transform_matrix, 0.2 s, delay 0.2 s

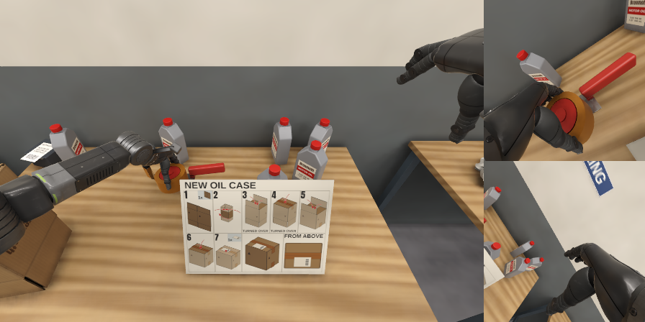R 377 -282 1314, 44 -24 -87, 88 32 35, 96, tips 15 -12 123, 21 104 125, 4 107 126, -12 106 122, -28 103 103. L 613 244 905, -6 -12 -99, -100 0 6, 96, tips 16 12 123, 21 -107 124, 3 -104 126, -13 -101 122, -28 -98 106. Base. Head 0 43. Camera 76 0 1481, 72 0 -69, 0 -100 0
right matrix: -0.192 0.879 0.437 0.377 0.917 0.319 -0.239 -0.282 -0.349 0.355 -0.867 1.314; gripper: 0.096; thumb: 0.015 -0.012 0.123; index: 0.021 0.104 0.125; middle: 0.004 0.107 0.126; ring: -0.012 0.106 0.122; little: -0.028 0.103 0.103
left matrix: 0.011 -0.998 -0.063 0.613 -0.993 -0.003 -0.117 0.244 0.117 0.064 -0.991 0.905; gripper: 0.096; thumb: 0.016 0.012 0.123; index: 0.021 -0.107 0.124; middle: 0.003 -0.104 0.126; ring: -0.013 -0.101 0.122; little: -0.028 -0.098 0.106
base: 0.000 0.000 0.000
head: -0.001 0.759

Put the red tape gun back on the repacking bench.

right matrix: -0.134 0.962 0.239 0.345 0.984 0.158 -0.082 -0.337 -0.117 0.224 -0.968 1.257; index: 0.021 0.105 0.124; little: -0.028 0.105 0.102
left matrix: 0.082 -0.996 -0.021 0.621 -0.996 -0.082 0.015 0.256 -0.016 0.019 -1.000 0.842; gripper: 0.087; thumb: 0.013 -0.031 0.124; index: 0.017 -0.079 0.129; middle: 0.005 -0.084 0.126; ring: -0.008 -0.092 0.123; little: -0.028 -0.100 0.105
head: -0.004 0.759
